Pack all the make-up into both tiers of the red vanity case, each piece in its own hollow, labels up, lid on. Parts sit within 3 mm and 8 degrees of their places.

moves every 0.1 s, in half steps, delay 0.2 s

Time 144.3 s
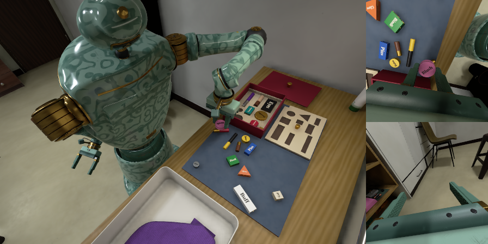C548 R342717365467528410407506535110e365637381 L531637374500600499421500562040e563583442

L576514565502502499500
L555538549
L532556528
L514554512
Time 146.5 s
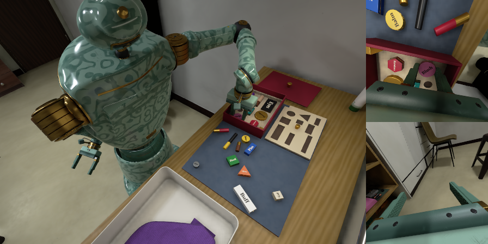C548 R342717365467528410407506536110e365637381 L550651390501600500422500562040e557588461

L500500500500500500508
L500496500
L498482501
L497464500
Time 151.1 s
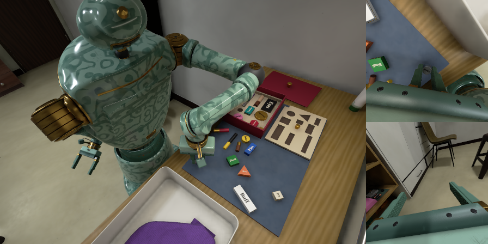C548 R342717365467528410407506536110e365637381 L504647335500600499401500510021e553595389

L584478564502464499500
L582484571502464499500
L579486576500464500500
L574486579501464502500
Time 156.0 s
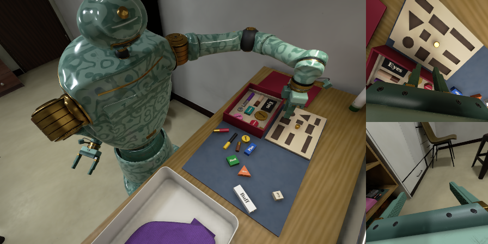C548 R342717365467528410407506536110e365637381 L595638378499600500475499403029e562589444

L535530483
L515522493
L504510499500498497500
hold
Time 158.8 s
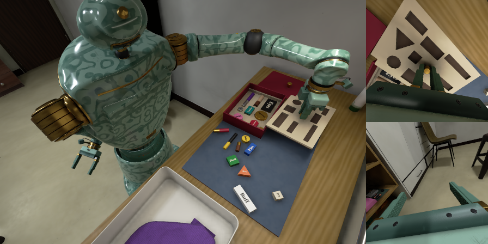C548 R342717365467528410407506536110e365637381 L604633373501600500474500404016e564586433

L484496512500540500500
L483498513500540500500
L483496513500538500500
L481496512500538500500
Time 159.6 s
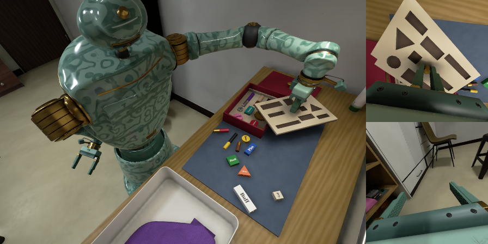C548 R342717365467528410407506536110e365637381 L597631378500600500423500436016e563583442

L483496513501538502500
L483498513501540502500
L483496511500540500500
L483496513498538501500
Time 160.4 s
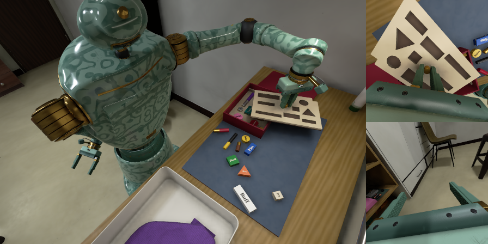C548 R342717365467528410407506536110e365637381 L591630383500600500401500484016e561582449

L484496512500538500500
L483496513500540500500
L483498513501540502500
L483498513501538502500
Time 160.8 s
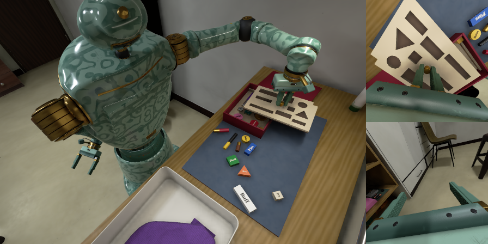C548 R342717365467528410407506536110e365637381 L588630386501600500401501513016e560582453

L484496512500538500500
L484496512500538500500
L484496512500540500500
L484498512500540500500
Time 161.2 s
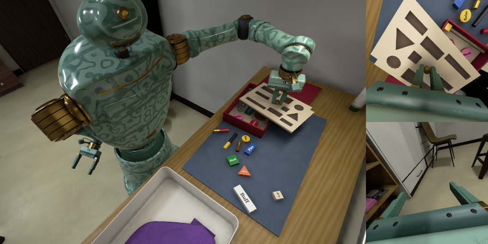C548 R342717365467528410407506536110e365637381 L584630389500600500410500544016e558581457

L483498513500538500500
L483496513500538500500
L484496512500538500500
L484498512500538500500
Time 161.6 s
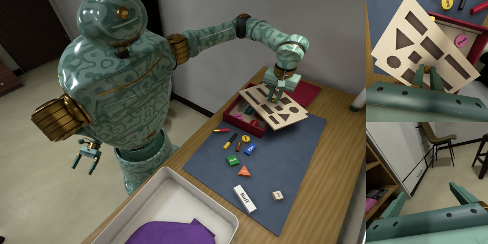C548 R342717365467528410407506536110e365637381 L581630391501600500426500568016e557581460

L483498513500540500500
L483496513500540500500
L484496512501538502500
L484496512501538502500
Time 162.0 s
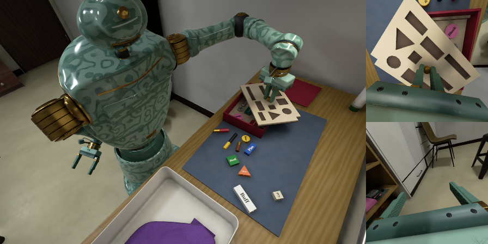C548 R342717365467528410407506536110e365637381 L578630394501600500446501584016e556581463

L484498512500538500500
L483498513498540501500
L483498513500540500500
L484498512500538500500
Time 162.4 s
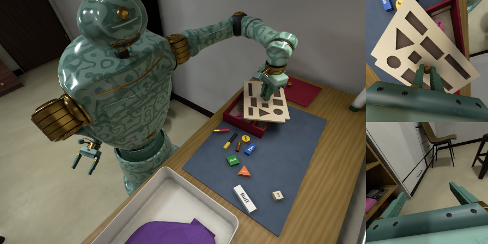C548 R342717365467528410407506536110e365637381 L575630397501600500475500597016e554581467

L484500512500536500500
L486504511500534500500
L487510510500530500500
L492516506500518500500
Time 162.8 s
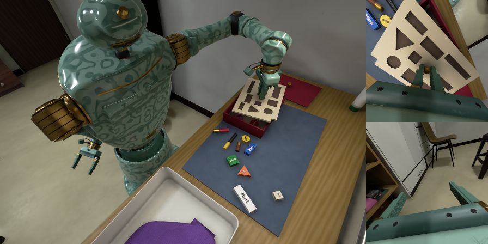C548 R342717365467528410407506536110e365637381 L571630399500600499503501600016e552582470

L496520501
L497514500500502500500
hold
hold
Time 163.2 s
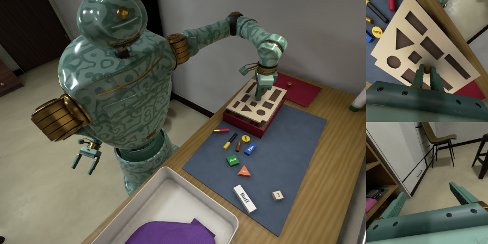C548 R342717365467528410407506536110e365637381 L570634400500600500514500599016e551583471

L500498500
hold
L500504500
L500510500
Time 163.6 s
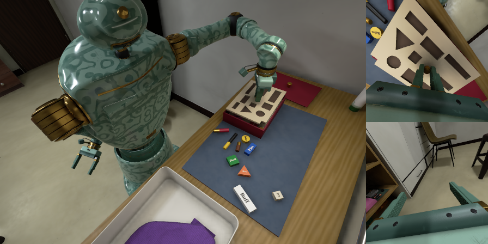C548 R342717365467528410407506536110e365637381 L570634400500600499515501599016e551583471

L501514502
L501516502
L500518500
L497520500
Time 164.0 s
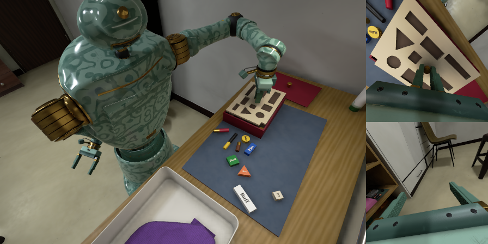C548 R342717365467528410407506536110e365637381 L570637400500600499515500599016e551583471

L497524500
L498526501
L500520500
L500512500
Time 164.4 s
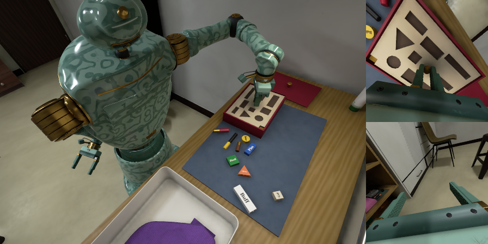C548 R342717365467528410407506536110e365637381 L570642400500600499515500599016e551584471

L500504500
hold
hold
L498502501500500500526
hold
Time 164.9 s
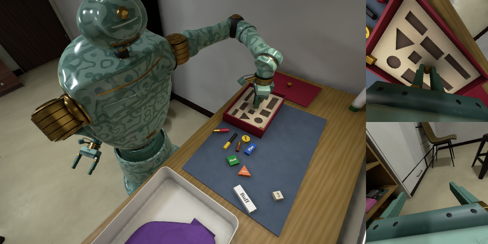C548 R342717365467528410407506536110e365637381 L570645400500600499515500599016e552585470

hold
hold
L500490500
L500478500
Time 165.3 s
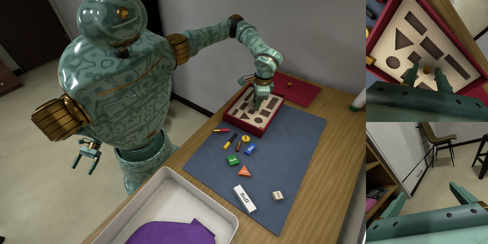C548 R342717365467528410407506536110e365637381 L570645400500600500515500599042e552585471

L498458497
L495438491
L488434471
L474446444e526472455
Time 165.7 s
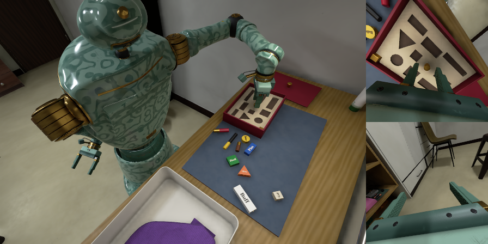C548 R342717365467528410407506536110e365637381 L570637400500600499514501599042e552584470

L465468421
L460486409
L458504406
L458512406
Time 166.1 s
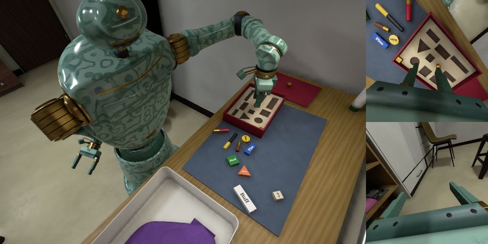C548 R342717365467528410407506536110e365637381 L563629385501600500514500599042e558579457

L459524411
L461538414
L469552433
L481562459
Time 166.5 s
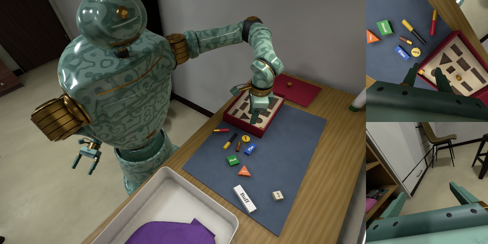C548 R342717365467528410407506536110e365637381 L556633368500600500514500599042e562579443

L491560482
L496544495
L500524500
hold
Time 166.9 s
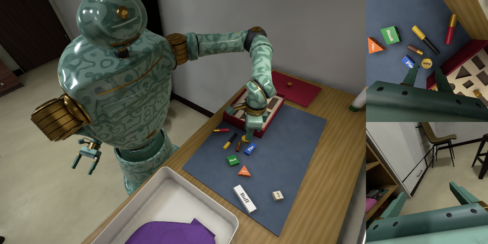C548 R342717365467528410407506536110e365637381 L552646360500600500515500599042e564585432

hold
hold
L500508500
L500518500
L498526501
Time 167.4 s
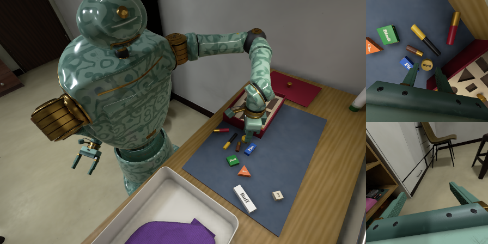C548 R342717365467528410407506536110e365637381 L552647360500600499514501599042e564586432

L498526501
L500516500
L500506500
hold
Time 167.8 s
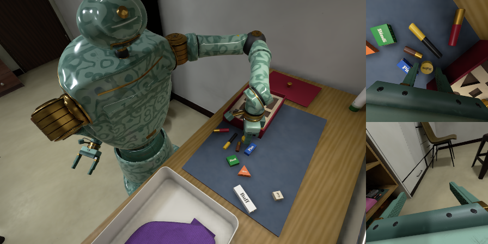C548 R342717365467528410407506536110e365637381 L552651360500600499515501599042e564588432

hold
L498498501500500500485
hold
hold
L500500500500500500494
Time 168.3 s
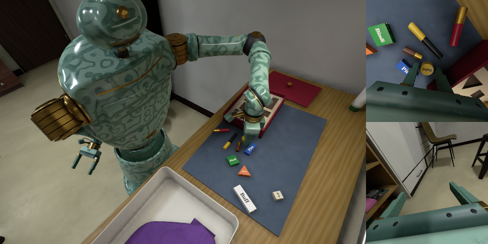C548 R342717365467528410407506536110e365637381 L552652360500600499515501599040e564589432

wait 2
L500484500
L500468500500498500500
L501446502500496500500
L505432506502492499500
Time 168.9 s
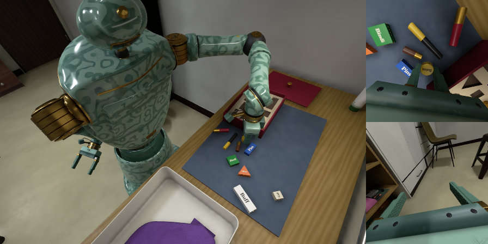C548 R342717365467528410407506536110e365637381 L552650360500600499514501599031e564587432

L510436513500480500500
L515452519500470500500
L517472522500466500500
L520482523500464500500
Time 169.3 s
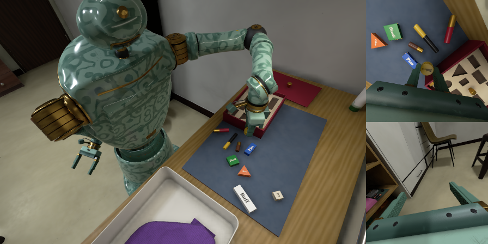C548 R342717365467528410407506536110e365637381 L553638362500600499504501600031e564582435

L520490523500462500500
L518494524500462500500
L518498524500464500500
L518498524500464500500
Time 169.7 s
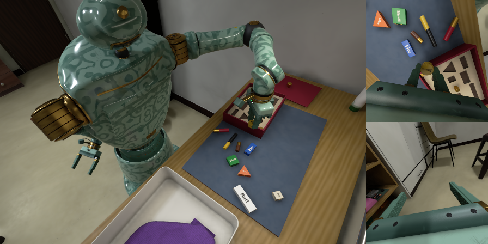C548 R342717365467528410407506536110e365637381 L557635366500600499481501598031e563581439

L521496524500464500500
L520496523502464499500
L518496524502462499500
L518498524500464500500
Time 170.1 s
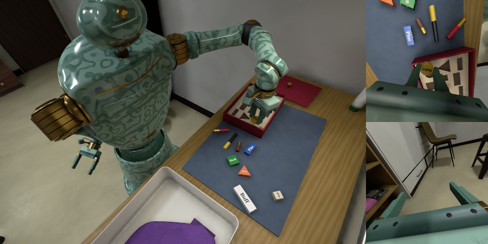C548 R342717365467528410407506536110e365637381 L562634372500600499453501588031e562582445

L518502524500464500500
L519508521500466500500
L516516518500470500500
L512526516500476500500
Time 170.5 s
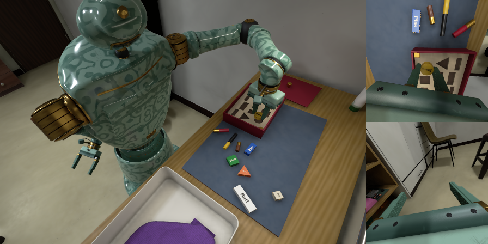C548 R342717365467528410407506536110e365637381 L566634377501600500432501573031e561583450

L507528510499486498500
L501526504
L498514501
hold
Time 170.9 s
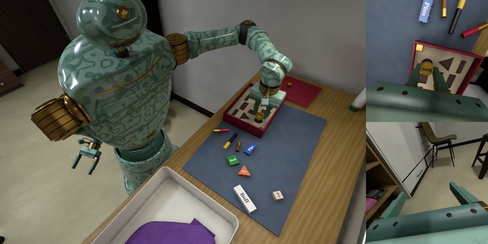C548 R342717365467528410407506536110e365637381 L568639379501600499422501562031e560585452

L500500500
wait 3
L499502498
L499508498
L500514500
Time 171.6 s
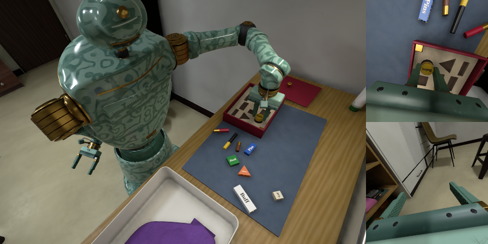C548 R342717365467528410407506536110e365637381 L568641379501600499422501562031e560586452

L500516500
L500514500
L500510500
hold
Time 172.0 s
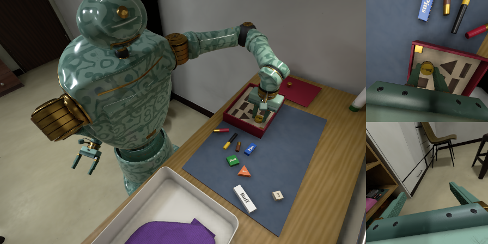C548 R342717365467528410407506536110e365637381 L568644379501600499422501563031e560588452

hold
hold
L498500501500498500517
hold
hold
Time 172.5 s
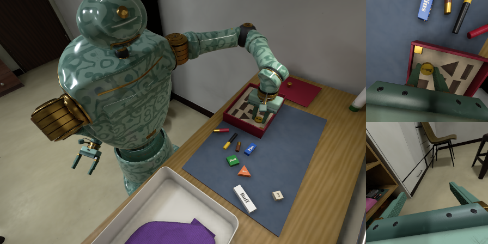C548 R342717365467528410407506536110e365637381 L568645379501600499422501562031e560588452

hold
L500490500
L500476500
L496460495500498500500
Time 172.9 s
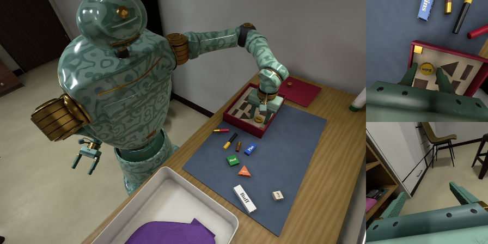C548 R342717365467528410407506536110e365637381 L568645379501600499421501562048e560588452

L490446487501492502500
L479450473501484502500
L465468458500474500500
L458488449500466500500
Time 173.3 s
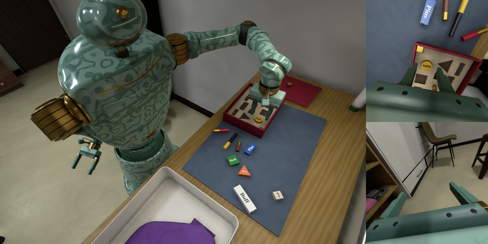C548 R342717365467528410407506536110e365637381 L566635377501600499418501557048e561584449

L457502445500462500500
L456510443500462500500
L456514443500464500500
L456518443500464500500
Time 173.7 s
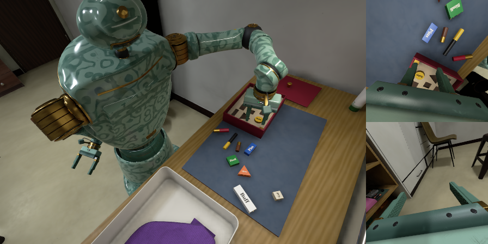C548 R342717365467528410407506536110e365637381 L557635365501600499406501534048e563586438

L457518445500464500500
L456518446500464500500
L456518443498464501500
L456518443498462501500
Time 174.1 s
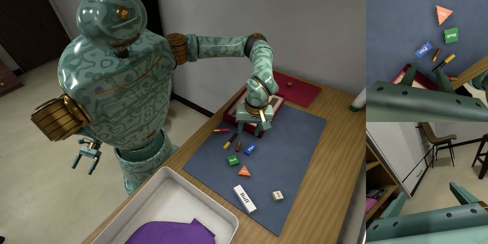C548 R342717365467528410407506536110e365637381 L549638355501600500401501512048e564589427

L457520445500462500500
L458520449499466498500
L463520452499470498500
L472520464498476501500
